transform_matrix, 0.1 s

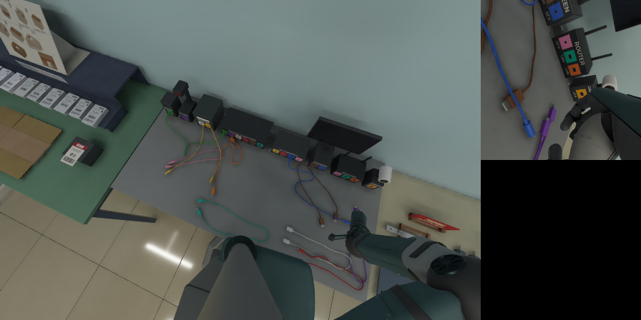R 397 391 64, 48 -8 -87, 9 99 -4, 13, tips 18 27 106, 17 67 108, 7 44 74. Base. Head 107 69. Camera -76 226 903, -10 35 -93, 96 28 0
matrix: -0.872 0.095 0.479 0.397 0.066 0.995 -0.078 0.391 -0.484 -0.036 -0.874 0.064; gripper: 0.013; thumb: 0.018 0.027 0.106; index: 0.017 0.067 0.108; middle: 0.007 0.044 0.074
base: 0.000 0.000 0.000
head: 1.860 1.200

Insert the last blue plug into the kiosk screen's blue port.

matrix: -0.871 0.097 0.482 0.395 0.080 0.995 -0.056 0.403 -0.485 -0.010 -0.874 0.045; gripper: 0.014
base: 0.000 0.000 -0.001
